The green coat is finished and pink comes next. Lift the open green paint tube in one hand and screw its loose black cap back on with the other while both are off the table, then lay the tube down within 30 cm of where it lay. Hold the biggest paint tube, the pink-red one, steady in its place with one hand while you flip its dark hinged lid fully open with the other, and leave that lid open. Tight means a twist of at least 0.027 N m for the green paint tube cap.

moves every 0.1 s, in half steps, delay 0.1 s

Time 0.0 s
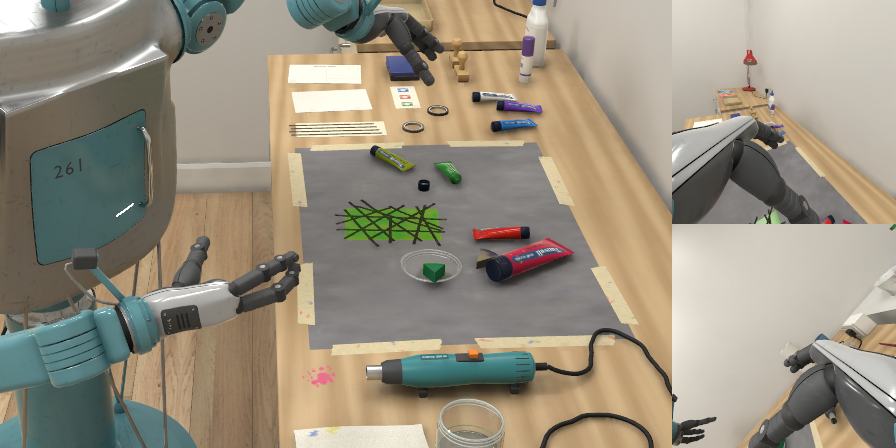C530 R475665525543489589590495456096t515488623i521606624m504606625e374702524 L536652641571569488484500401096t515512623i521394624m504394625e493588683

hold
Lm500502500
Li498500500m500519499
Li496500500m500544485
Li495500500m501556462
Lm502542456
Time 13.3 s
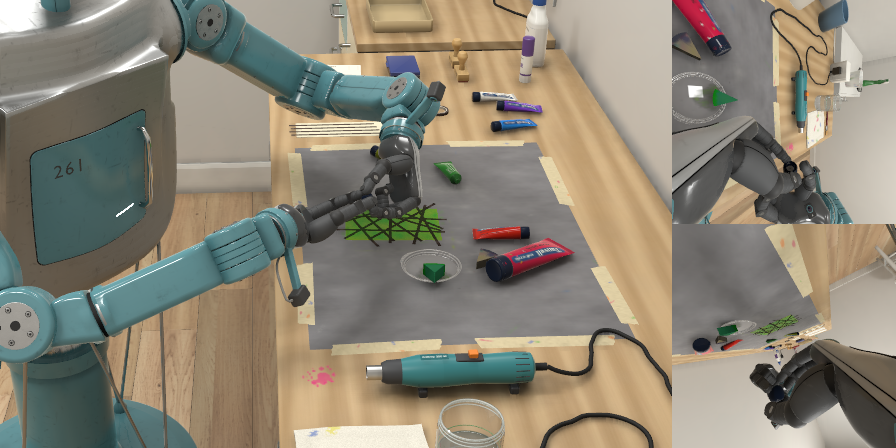C530 R510683589590476535480547586032t515524624i521570625m504570625e404696534 L513683591442490419462416539008t516469624i516438625m507455563e488686696

Rt500504500i500495500m500495500
Rt500504500i500495500m500495500
Rt500504500i500495500m500495500
Rt500504500i500495500m500495500
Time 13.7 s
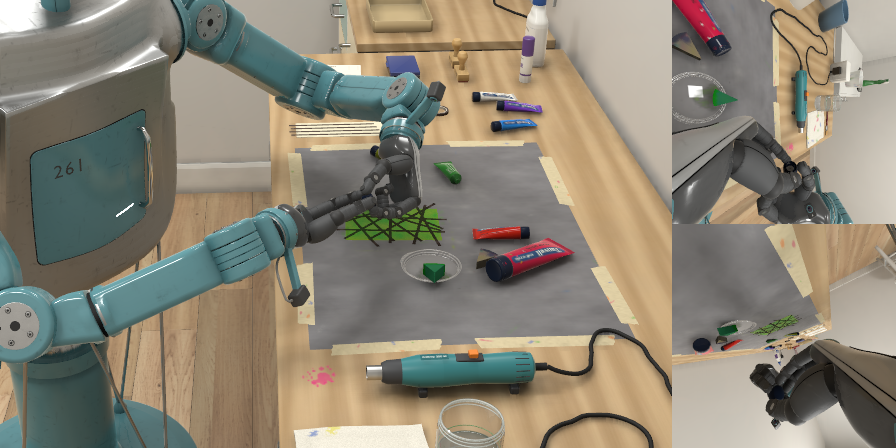C530 R510683589591476535480547586020t515529624i521564626m504563625e404696534 L513683591442490419462416539008t516469624i516438625m507455563e488686696

Rt500501500i500494500m500495500
Rt500499500i500499500m500495500
Rm500495500
Rm500494500
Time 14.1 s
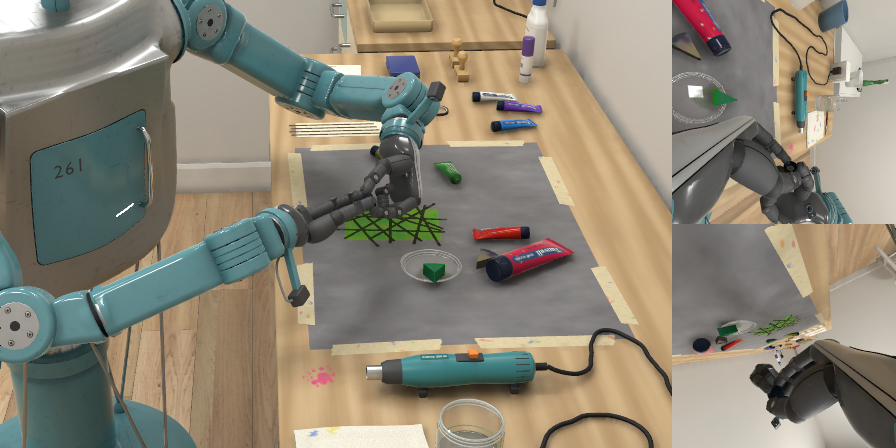C530 R510683589591476535480547586016t515528625i521561626m504558626e404696534 L513683591442489419462416539008t517469624i516438625m507455563e488686696

Rt500505499i500495499m500499499
Rt500510498i500493498m500498498
Rt500511498i500493498
Rt501511497i499493498m500497498
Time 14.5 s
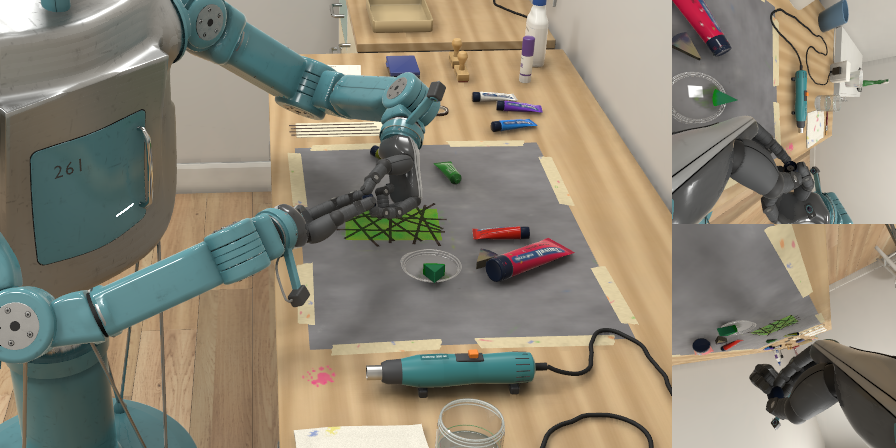C530 R510683589591476535480547586014t515530624i521559626m504557626e404696534 L513683591442489419462416539008t517469624i516438625m507455563e488686696

Rm500496498
hold
Ri500492497
hold
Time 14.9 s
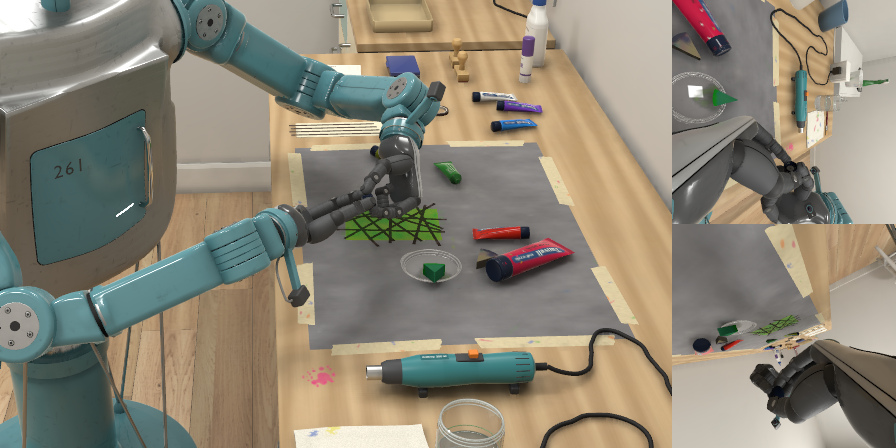C530 R510683589591476535480547586013t515530624i521560626m504557625e404696534 L513683591442490419462416539008t517469624i516438625m507455563e488686696

hold
Lt499497499i500503499
Lt501500500i500501500
Lt500501500i500499500
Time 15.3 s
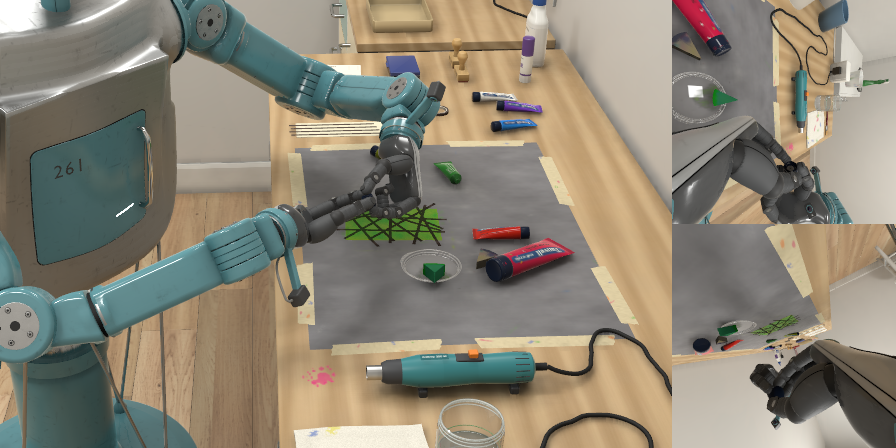C530 R510683589591476535480547586013t515530624i522559625m504557625e404696534 L513683591442490419462416539008t517470624i516438625m507455563e488686696

Lt500502500i500498500
Lt500502500i500497500
Lt500503500i500497500
Lt499508500i500492500m500502503
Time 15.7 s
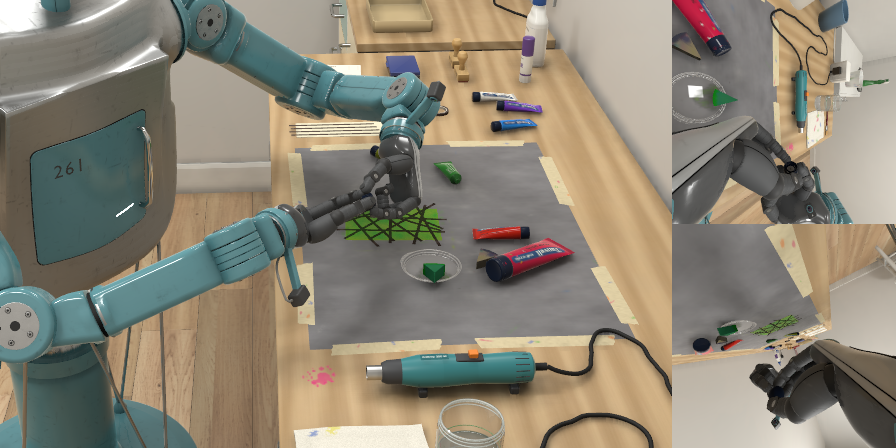C530 R510683589591476535480547586013t515530624i522559625m504557625e404696534 L513683591442490419462416539012t517472625i516435626m507455563e488686696

Lm500500504
Lt499505500m500500506
Lt499501500m500500506
Lm500500506
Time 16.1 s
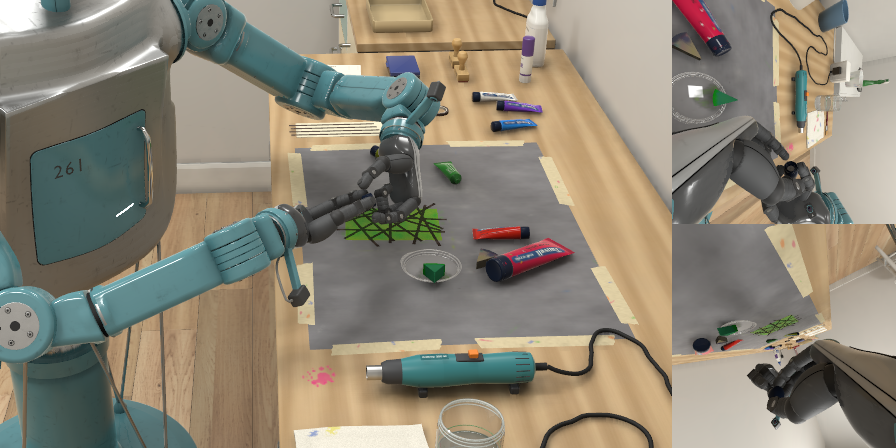C530 R510683589591476535480547586013t515530624i522559625m504557625e404696534 L513683591442490419462416539022t516479625i516428625m507455568e488686696

Lm500501505
L505500506
L513502516
L524506532
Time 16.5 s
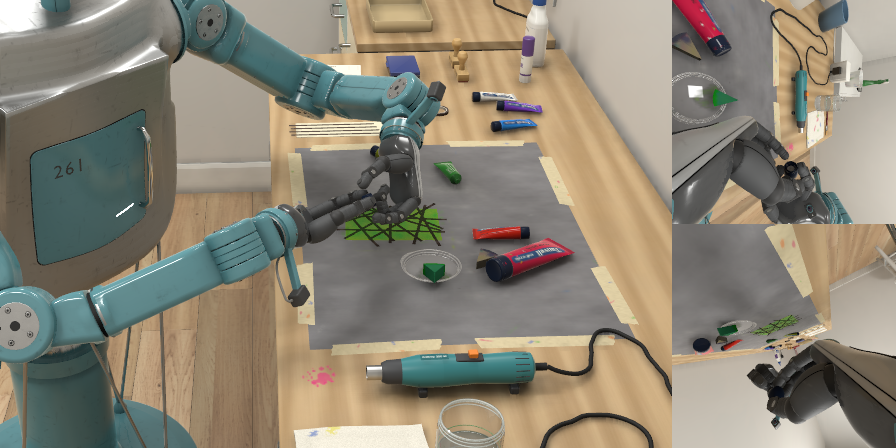C530 R510683589591476535480547586013t515530624i522559625m504557625e404696534 L514683592442489419462416539021t516479625i516428626m507457574e488685697

L534506546
L530504541
L516502523
hold
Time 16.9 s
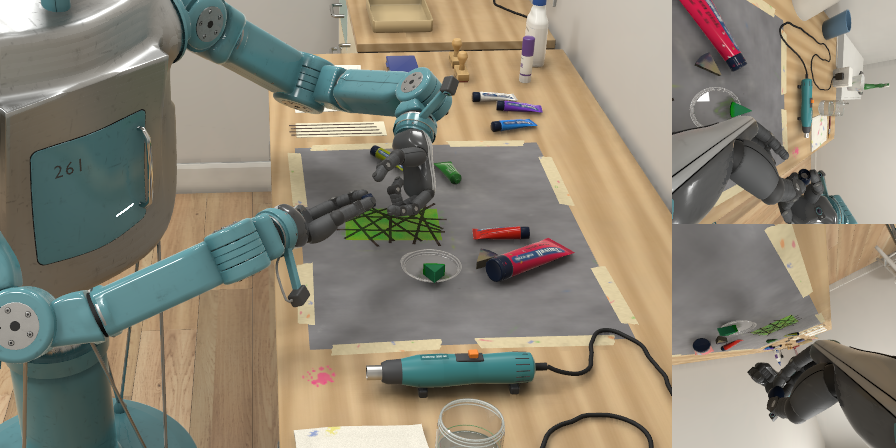C530 R510683589591476535480547586013t515530624i522559625m504557625e404696534 L520684600442489419462416539021t516479625i516428626m507457574e487684699

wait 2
Lt499501500i500498500
Lt499508501i501490501m499499511
Lt499520502i504480502m498487534
Lt500528499i507472499m499456547
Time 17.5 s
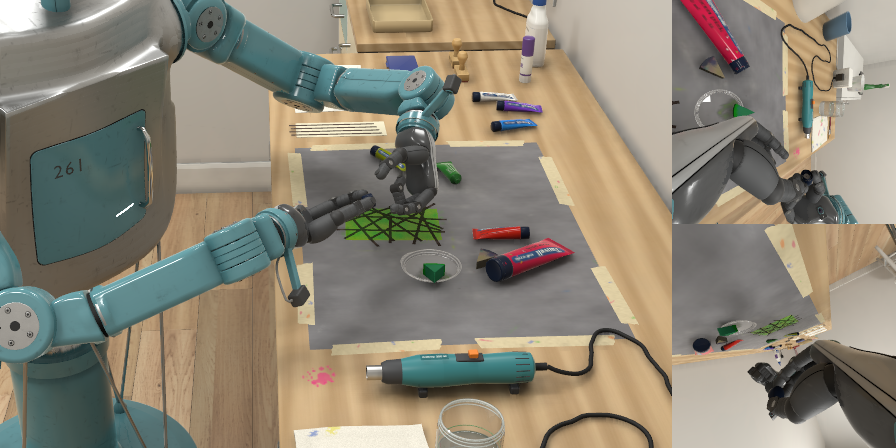C530 R510683589591476535480547586013t515530624i522559625m504557625e404696534 L520684600442490419462416539028t515483625i516422626m506457581e487684699

Lt501525497m501442538
Li505486497m502456517
Lt500508498m501476502
Lm500489499
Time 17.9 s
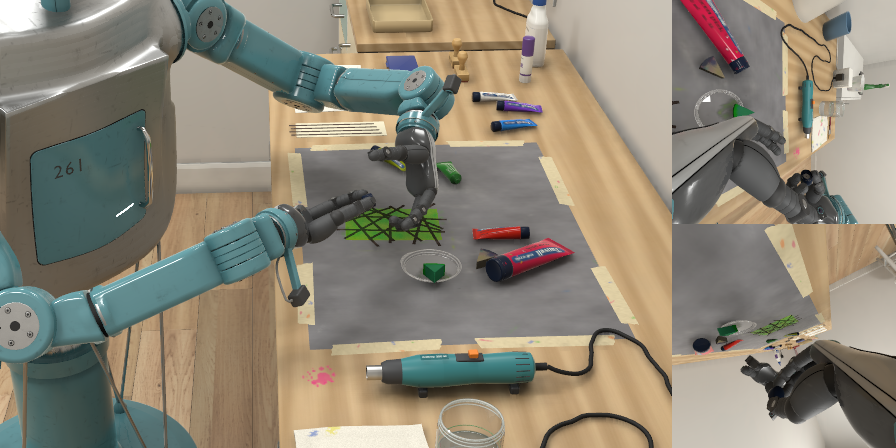C530 R510683589591476535480547586013t515530624i522559625m504557625e404696534 L520684600442490419462416539096t515510624i523396625m506402626e487684699

Lm500493500
hold
R498496496490500493500 L511506527510500490500t500495501i500509501m500508500
R494492488471498482500 L529514574529500472500t500489501i500514501m500512500
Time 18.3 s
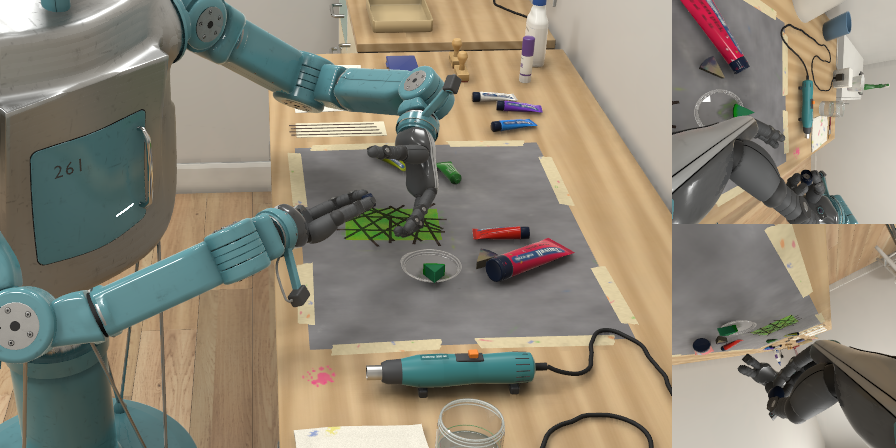C530 R510683589590475535480548586013t515530624i522559625m504557625e404695533 L520684601442490419461416538096t515512623i524394624m506394625e487683700

R488488482459494474500 L543520610541500458500t500487501i500514501m500512500
R488486479456494472500 L545522621547500453500t500487500i500511500m500512500
R489488480456494472500i499492498m501497499 L547522622549500451500t500488500i500512500m500512500
R489486480454494471500 L545522621547500453500t500487500i500511500m500512500
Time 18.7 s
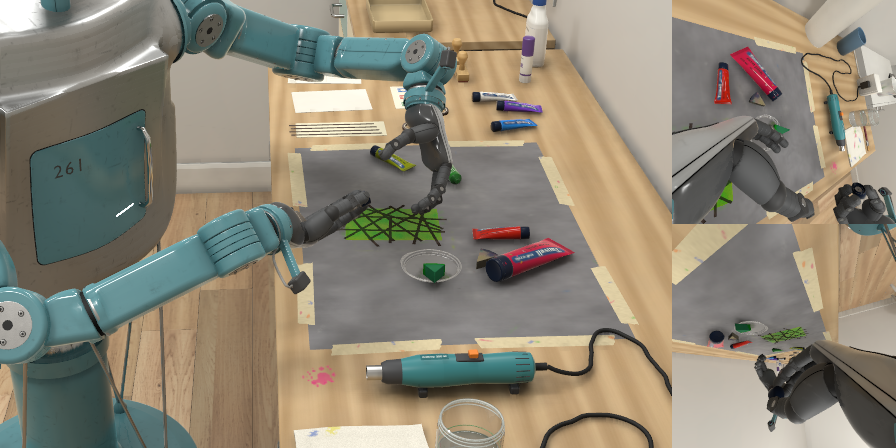C530 R507681586584470546489573568013t515530624i522559625m504557625e403691527 L528690623446532422437423513071t515497624i524412626m506410625e483671712

R489486480454494471500 L543524620549500454500t500487500i500511500m500512500
R488486479456496472500t502511497i499492497 L543524620550500452500t500497500i500501500m500501500
R489484480456496472500 L543524620550500452500t500493499i500503499m500503499
R489484480456496472500 L543528620547500453500t500498500i500502500m500503500
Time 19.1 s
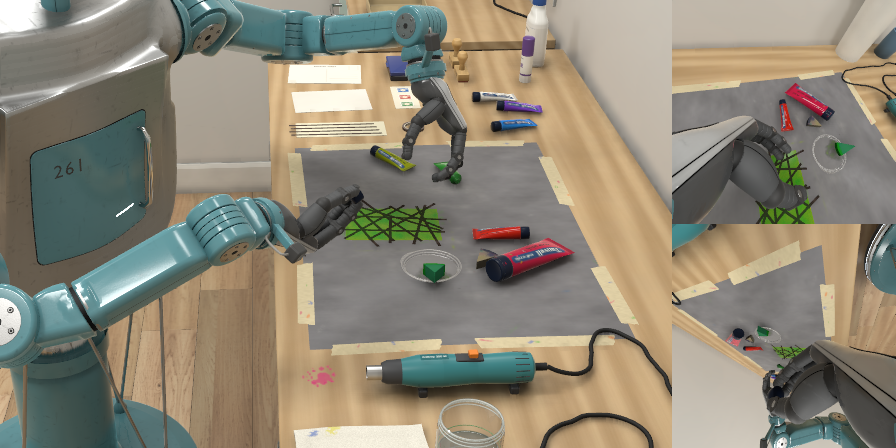C530 R505678582575470558505591540013t515530624i521559626m505557625e402687520 L538696650464572441415449490050t515486624i524421626m506420625e476670717

R489484480456494472500t501512497i499491497 L543528617547500453500t500496500
R489484480454494471500t501511497i499492497 L541530616549500454500t500498500i500502500m500501500
R489484480454494471500t501512497i499491497 L536526603544500458500t501491499i499505499m500504499
R488484482456496472500t501511497i499492497 L527520580534500468500t500499500i500501500m500501500
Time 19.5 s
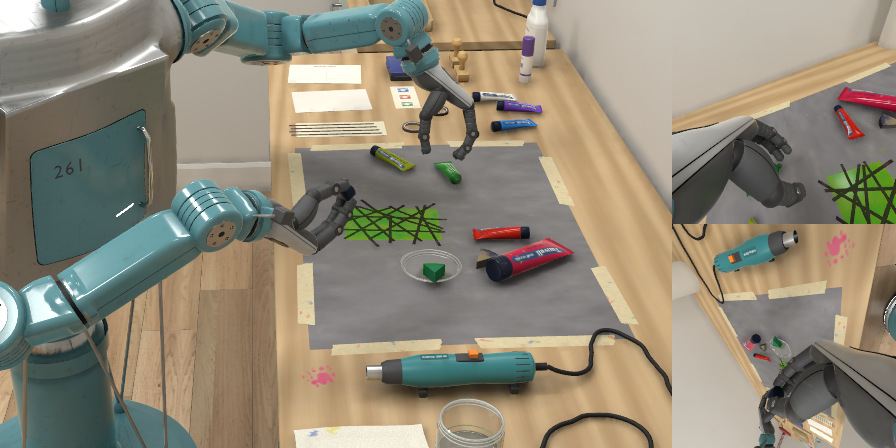C530 R502674578567476570525596510013t515530624i521559625m505557625e400682514 L547703675492595470404484478043t515482624i524425625m506423625e465673720

R490488486466496479500 L516514550522500479500i500499500
R496494492482498490500 L507508522t500504501
L501504506
Lt500501500
